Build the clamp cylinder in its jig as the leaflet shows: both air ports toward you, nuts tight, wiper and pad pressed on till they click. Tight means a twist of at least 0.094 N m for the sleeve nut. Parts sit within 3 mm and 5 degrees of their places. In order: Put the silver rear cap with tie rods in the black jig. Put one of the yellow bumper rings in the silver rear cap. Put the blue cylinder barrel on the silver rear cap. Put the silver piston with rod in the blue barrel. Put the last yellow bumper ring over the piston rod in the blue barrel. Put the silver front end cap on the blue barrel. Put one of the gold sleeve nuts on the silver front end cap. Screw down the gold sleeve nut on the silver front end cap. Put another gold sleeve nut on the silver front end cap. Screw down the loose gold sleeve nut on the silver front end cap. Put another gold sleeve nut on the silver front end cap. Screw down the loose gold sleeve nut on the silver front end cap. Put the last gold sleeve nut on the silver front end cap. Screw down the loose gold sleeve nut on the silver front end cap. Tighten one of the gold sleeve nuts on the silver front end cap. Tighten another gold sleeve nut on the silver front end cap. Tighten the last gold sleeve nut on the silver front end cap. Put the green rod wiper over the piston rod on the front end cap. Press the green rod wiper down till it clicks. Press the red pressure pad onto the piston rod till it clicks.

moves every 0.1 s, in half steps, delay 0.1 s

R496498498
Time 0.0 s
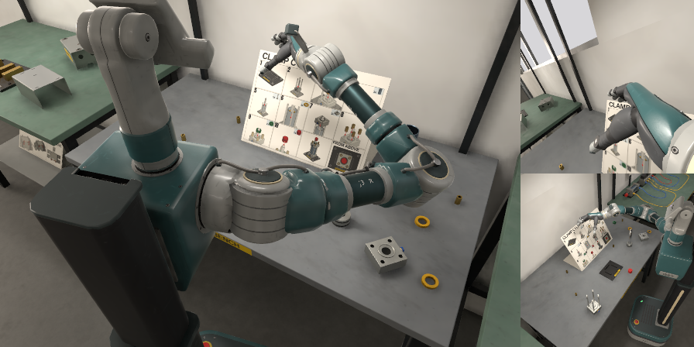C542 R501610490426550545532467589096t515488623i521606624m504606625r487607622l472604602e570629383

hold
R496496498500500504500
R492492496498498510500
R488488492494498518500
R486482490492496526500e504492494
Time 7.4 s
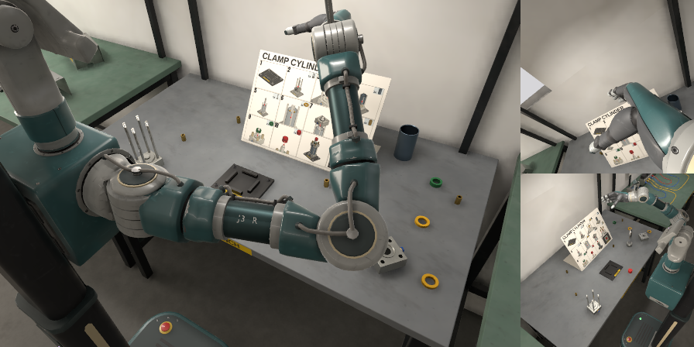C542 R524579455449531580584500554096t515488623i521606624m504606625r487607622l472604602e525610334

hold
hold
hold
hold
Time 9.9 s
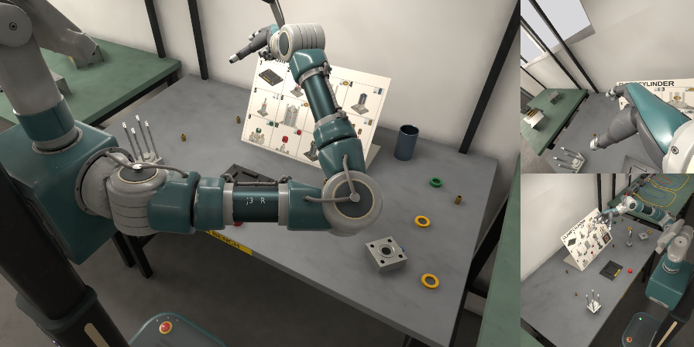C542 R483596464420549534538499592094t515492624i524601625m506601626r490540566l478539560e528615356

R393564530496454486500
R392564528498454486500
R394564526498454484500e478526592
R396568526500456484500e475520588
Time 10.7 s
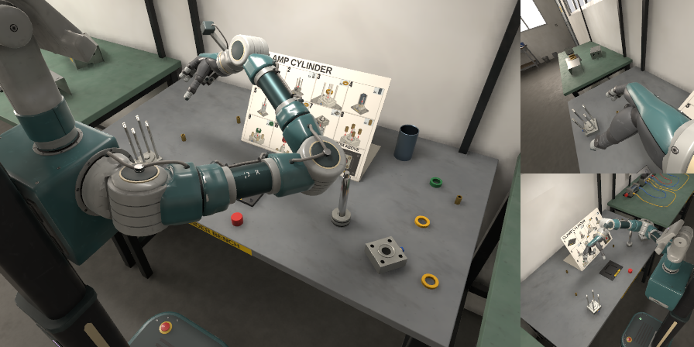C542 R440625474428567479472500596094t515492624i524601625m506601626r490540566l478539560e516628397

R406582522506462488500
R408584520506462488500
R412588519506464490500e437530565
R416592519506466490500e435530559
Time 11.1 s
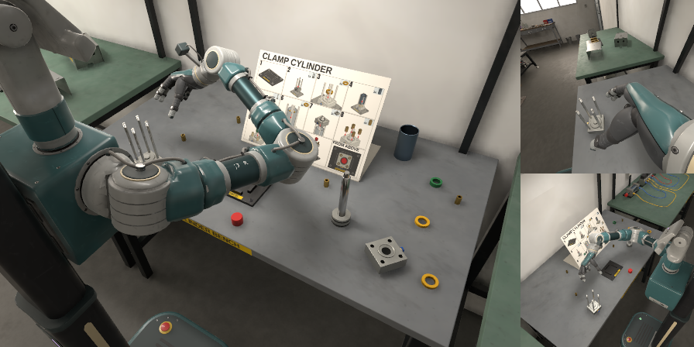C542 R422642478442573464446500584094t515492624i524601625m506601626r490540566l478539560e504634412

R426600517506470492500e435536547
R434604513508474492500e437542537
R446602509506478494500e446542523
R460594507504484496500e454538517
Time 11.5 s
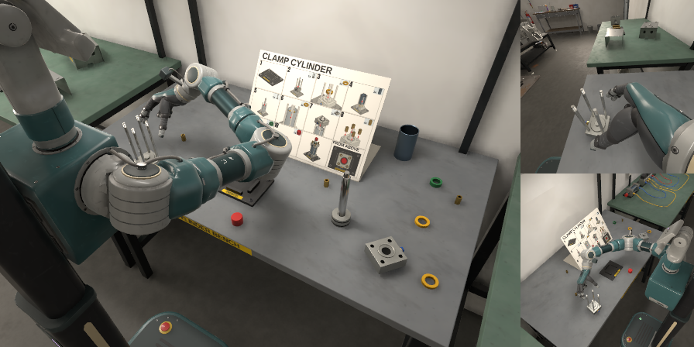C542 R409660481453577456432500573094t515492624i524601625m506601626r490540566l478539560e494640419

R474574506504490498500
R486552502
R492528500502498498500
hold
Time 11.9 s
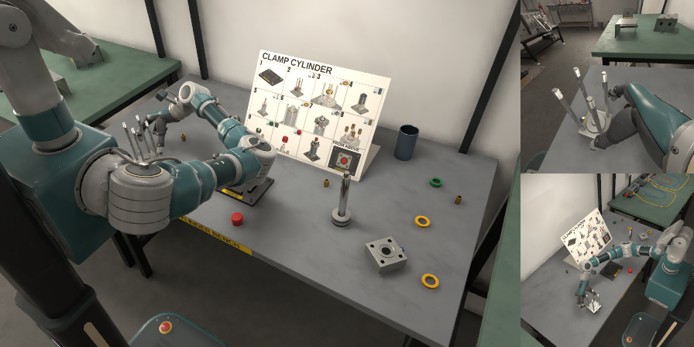C542 R403676482458579455426499567094t515492624i524601625m506601626r490540566l478539560e486647421

hold
hold
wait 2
R500500498
R502500498
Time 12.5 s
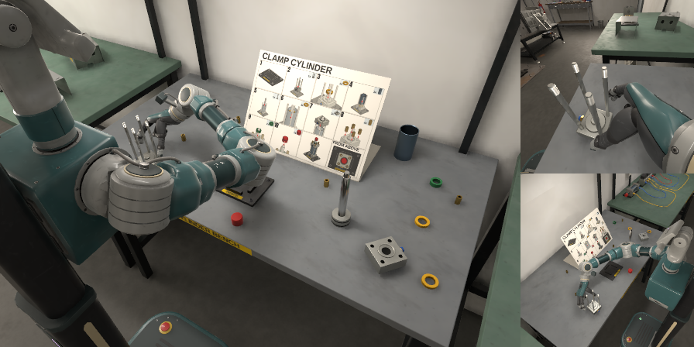C542 R403677482459579455425500567094t515492624i524601625m506601626r490540566l478539560e486647421

hold
hold
hold
R498506494500500502500
R498516490
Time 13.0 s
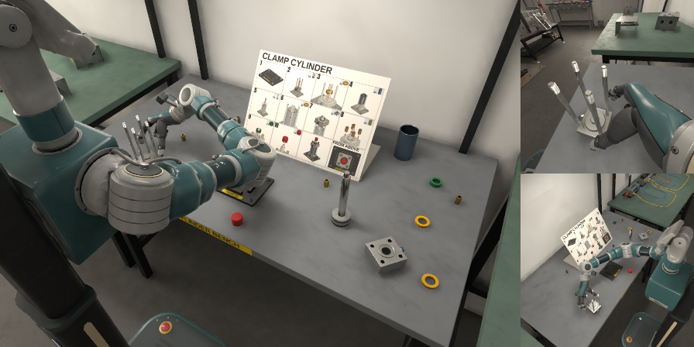C542 R404677482459579455425500567094t515492624i524601625m506601626r490540566l478539560e487647421

R496530484500502504500
R492538482502502504500
R490538482
R488532484
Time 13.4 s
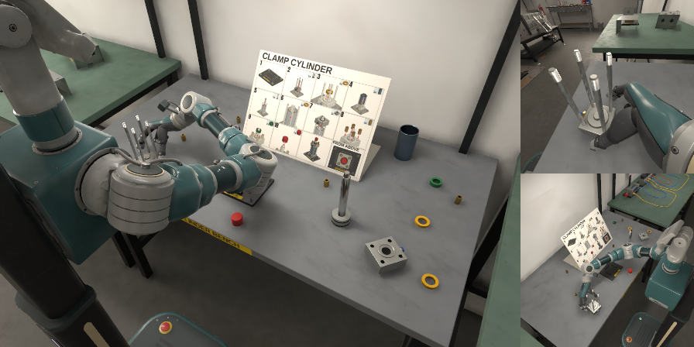C542 R403683479456578455426497567094t515492624i524601625m506601626r490540566l478539560e487652417

R490524488
R492514494
R496506498
hold
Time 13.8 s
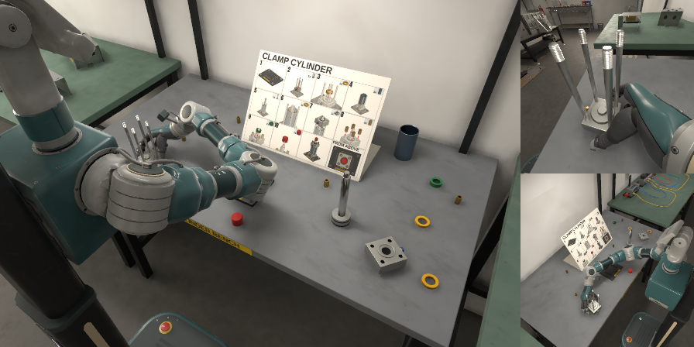C542 R402687478456578456426497567094t515492624i524601625m506601626r490540566l478539560e487654416

R498500498
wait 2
Rt500506500i500495500m500496500
hold
Rt500505500i500495500m500496500
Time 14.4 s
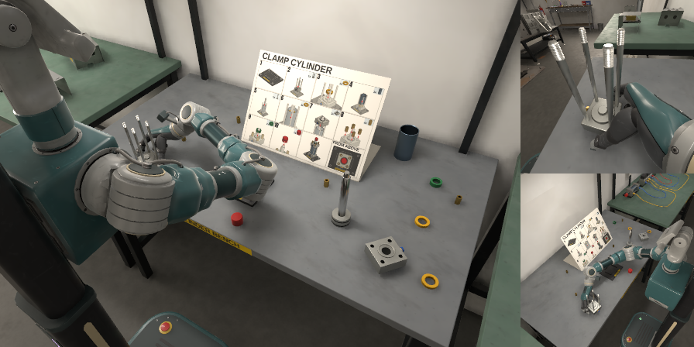C542 R401687478456578456426497567088t515496624i523598626m506599626r490540566l478539560e487654416

Rt500505500i500495500m500496500
Rt500506500i500495500m500496500
Rt500506500i500495500m500496500
Rt500505500i500495500m500495500
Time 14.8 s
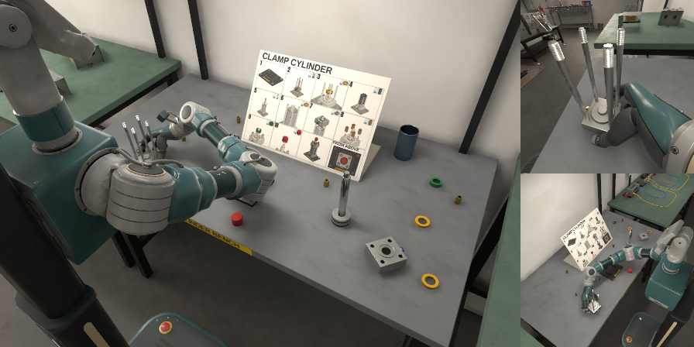C542 R402687478456578456426497567075t515502624i523591625m506594626r490540566l478539560e487654416

Rt500505500i500495500m500495500
Rt500505500i500495500m500495500
Rt499500500i501500500m500495500
Rt500499500m500495500
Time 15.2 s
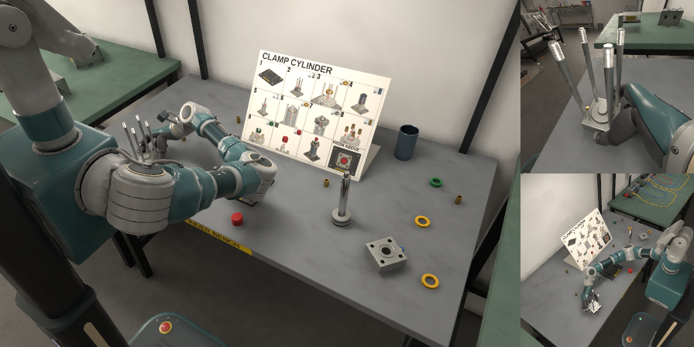C542 R402687478456578456426497567067t515506624i523587625m506589626r490540566l478539560e487654416

Rt500501500i500499500m501500500
Rt501516500i499492500m500495499r500500498l500500499
Rt502530497i499486500m500488498r500500497l501500497
Rt502539493i499481499m499482497r500500497
Rt502537493r500500497l501501497
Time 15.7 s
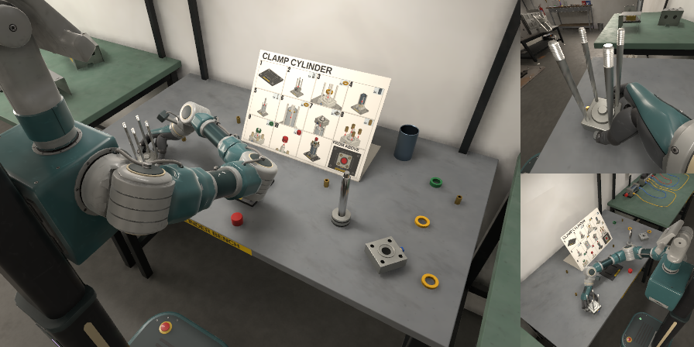C542 R402687477456578456426497567063t515508625i524586626m506586625r490540564l479539558e487654416

R498496500t502537492i498480498m500482496r500500497
R498492500r500500497l500500498
R498476500r500500497l500500498
R498456500
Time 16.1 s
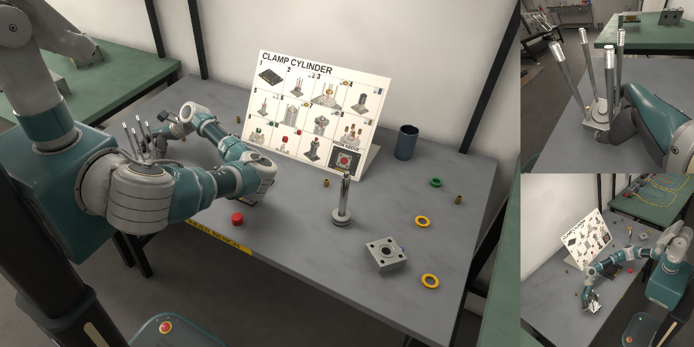C542 R402687477457578455426497567063t514508624i523586626m506586625r490540561l479540555e487654416

R498446500t505537492r500501497l500501498e512472510
R498448500
R500464500
Rt506537493r500501499l500501498
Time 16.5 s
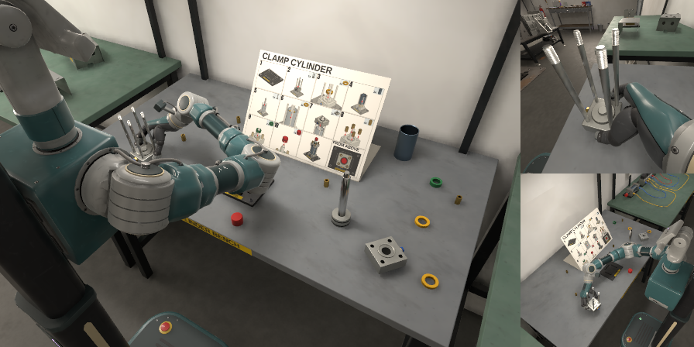C542 R401678478457578456426497567063t513508624i523586626m506586625r490541558l478541552e489650418

hold
R498496500
Rm499482496r499501499
R498494500
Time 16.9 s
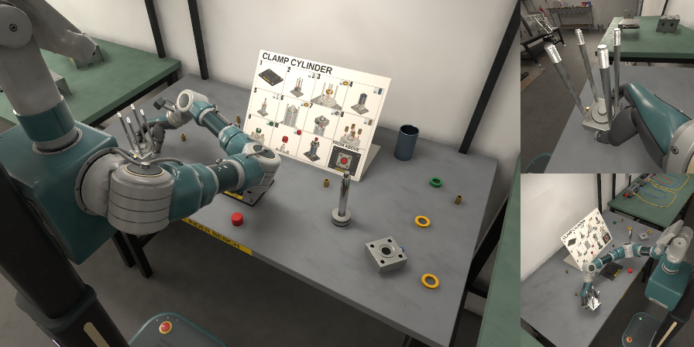C542 R402677478457578456426497567063t514508624i523586626m506586625r490542557l478542551e489649418

R500486500e500490502
R500472500e500474500
R498456498e500458500
R498444498e500450502
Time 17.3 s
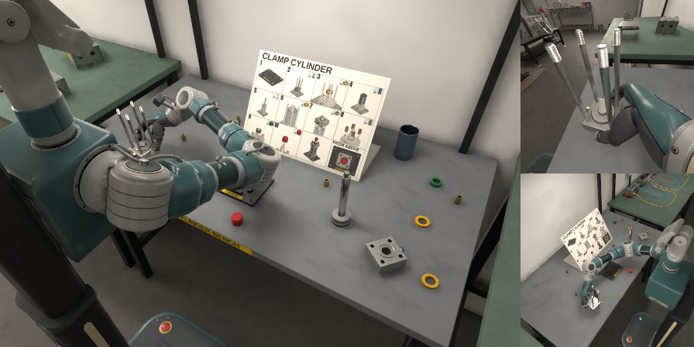C542 R402674478456578456426497567063t514508624i523586626m505586625r490542556l478542551e489647418

R498442498e500450502
R500442500e500450502
R500450500e500452502
R498454500e498456502
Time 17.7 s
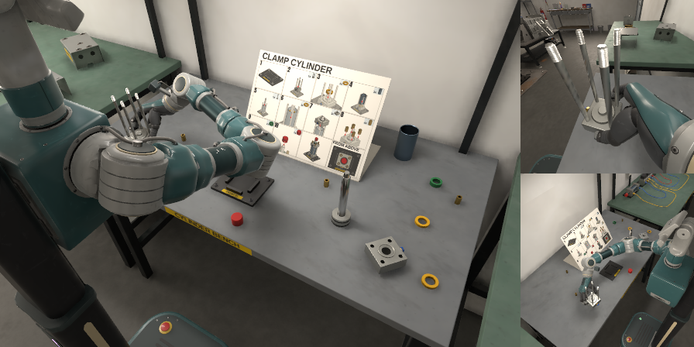C542 R402662478456578456426497567063t514508624i523586626m505586625r490542556l478542551e489635418

R498456500e498458500
R498460498e498458500
R500476498e498470498
hold
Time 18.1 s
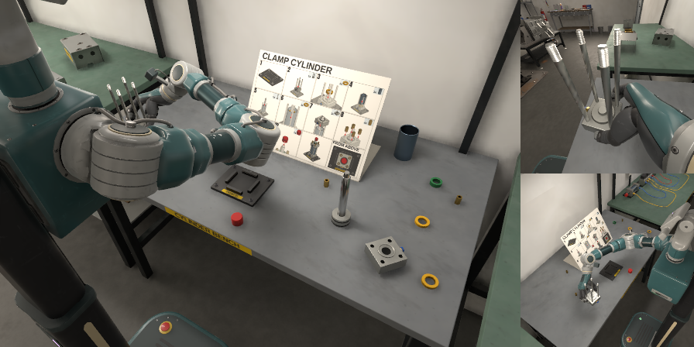C542 R401655477457578456426497567063t514508624i523586626m505586625r490542556l478542551e489629418

hold
hold
hold
hold
R510492496
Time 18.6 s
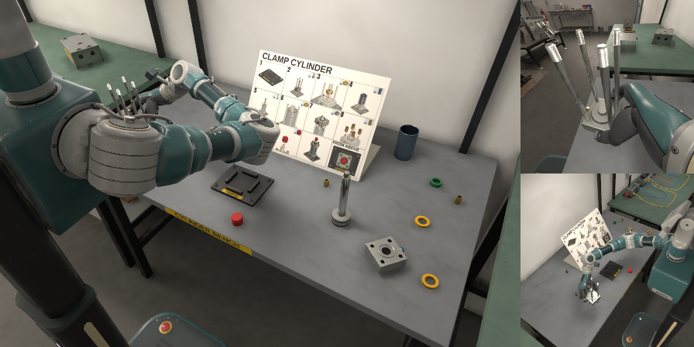C542 R402655478457578456426497567063t514508624i523586626m505586625r490542556l478542551e489627418

R524492490
R550494481498498500500
R570500473498494500500
R593506466498494500500
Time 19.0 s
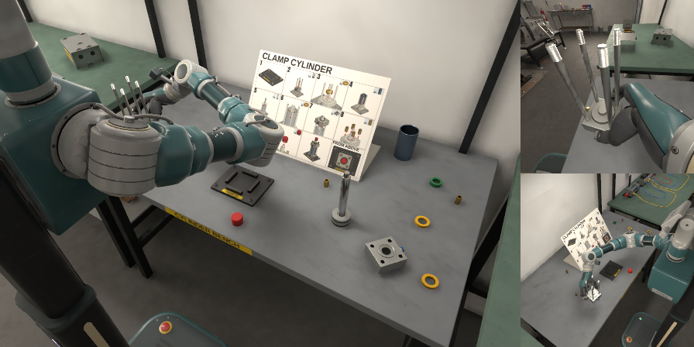C542 R408655475457578455425498567063t514508624i523586626m505586625r490542556l478542551e494627413

R607510462498494502500e553500445
R613516458498492502500e553498441
R613518460498492500500e545498443
R611524460498492500500e537500447
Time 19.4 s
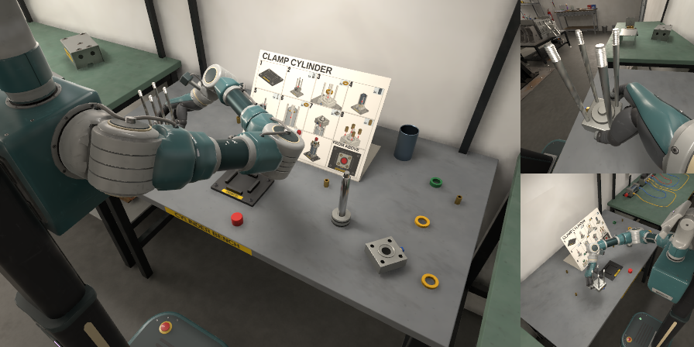C542 R430658468458578452422497563063t514508624i523586626m505586625r490542556l478542551e505628401

R611528462498492500500e533498449
R611532462498492500500e529496454
R609534462498492500500e523496458
R605540462498494500500e519498464
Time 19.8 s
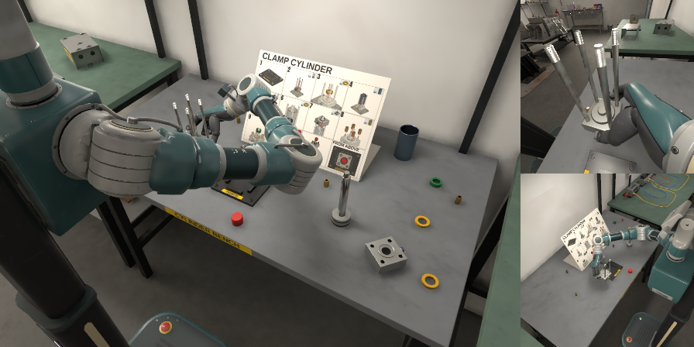C542 R450663461461577450420497560063t514508624i523586626m505586625r490542556l478542551e510628393

R601546464498494500500e512500472
R587548469498494498500e506502482
R568546475e500504492
R544536483500496498500e498506500
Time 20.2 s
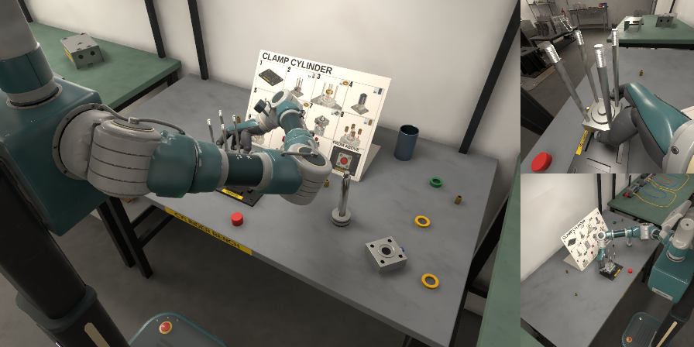C542 R473674453463577448417498556063t514508624i523586626m505586625r490542556l478542551e513628386

R526524490e496504504
R508510496500498500500e496502506
Re498500506
hold
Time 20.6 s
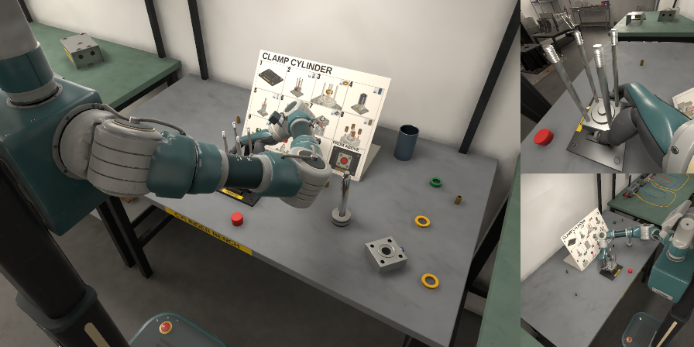C542 R478679451463577447417498555063t514508624i523586626m505586625r490542556l478542551e512629386

R498496500
hold
R498498500
R498502498498498500500
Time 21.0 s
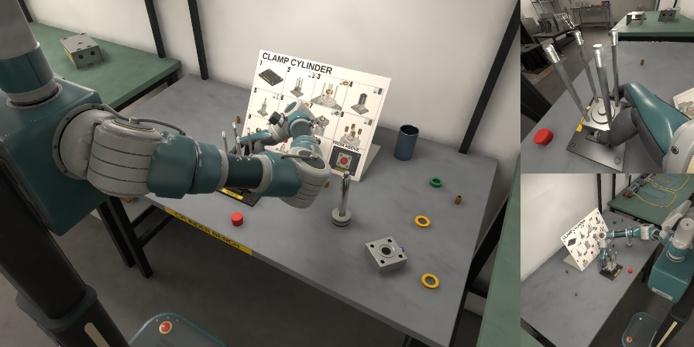C542 R478680451463577447417498555063t514508624i523586626m505586625r490542556l478542551e512629386

R498508496498498502500
R498514494498498504500
R496516494
R496516496
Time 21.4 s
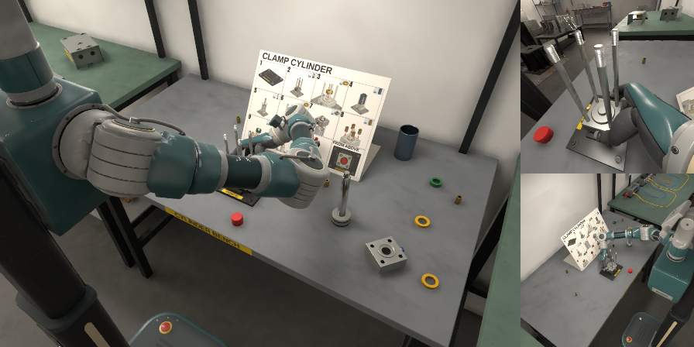C542 R478683450463575446416497554063t514508624i523586626m505586625r490542556l478542551e511630387

R498512498
R500514498
Rt502538492i500481498m499483498r500501500
R500512498
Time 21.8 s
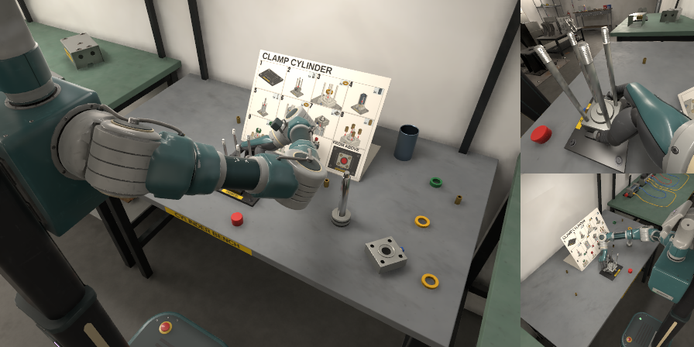C542 R478683450462575447416495554063t516508625i524586626m507585624r490542556l478542551e511631387

hold
R498510496496500496500
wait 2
R498508496
R498504496
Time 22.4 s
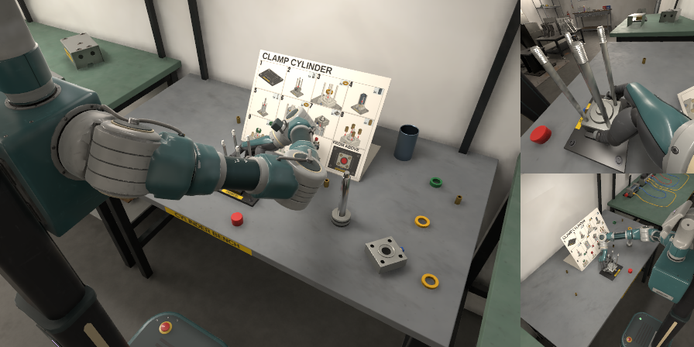C542 R478683450461575447416495554063t516508625i525586626m507585624r490543556l478542551e510631387

R498496496
R498490498
R498488498
R498486498
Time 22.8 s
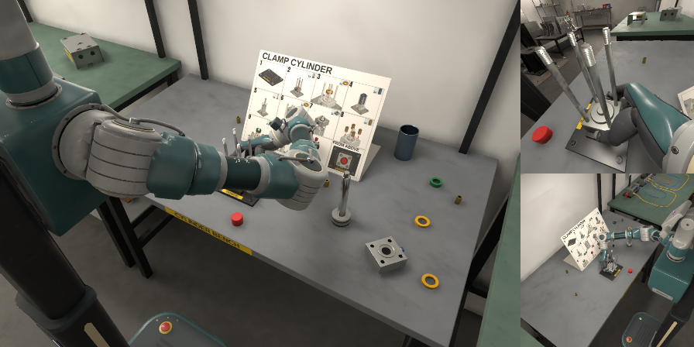C542 R478683450462575446416497554063t514508624i524586626m506586625r490543556l478542551e511631387

hold
Rt506537492
R498494500
hold
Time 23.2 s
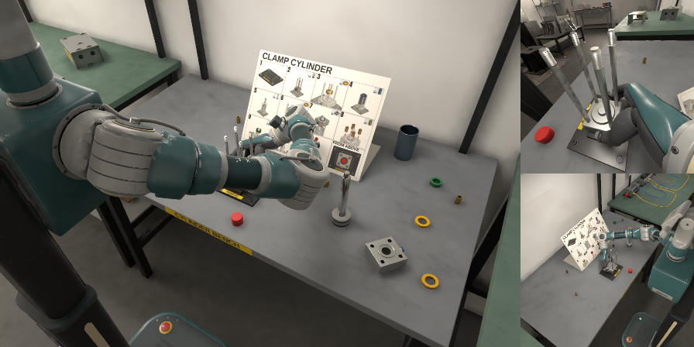C542 R478682450463575446416497554063t513508624i524586626m506586625r490543556l478542551e511630386

hold
hold
hold
R496496500t507537492
hold
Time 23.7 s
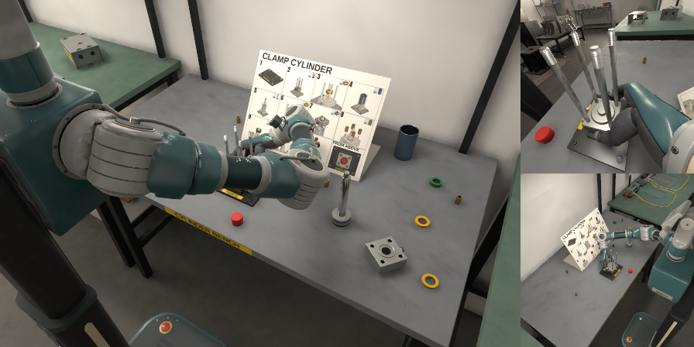C542 R478682450463575446416497554063t514508624i524586626m506586625r490543556l478542551e511630387

hold
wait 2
R496498500498500500500
R496500500
R498502500498502502500
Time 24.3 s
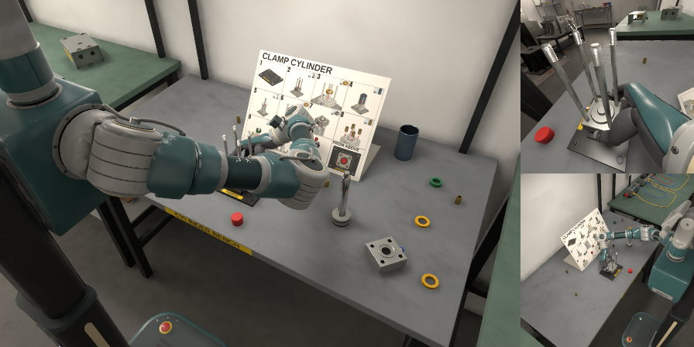C542 R478682450463575445416498554063t515508624i524586626m506586625r490543556l478542551e511631387

R500502500
R500500500500500500500
R498500502
R498502502
